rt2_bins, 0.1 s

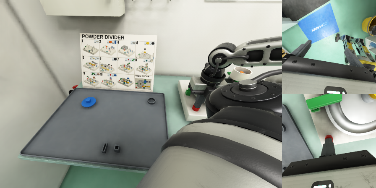R 136 -451 80, 0 -1 -100, -79 -62 0, 0. L 215 441 197, 0 0 -100, 0 -100 0, 110. Base. Head -47 42. Camera 96 -60 420, 51 -55 -67, -73 -68 0

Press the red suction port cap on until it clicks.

0 128 128 128 128 128 128 255 128 128 128 128 128 128 0 128 128 128 128 128
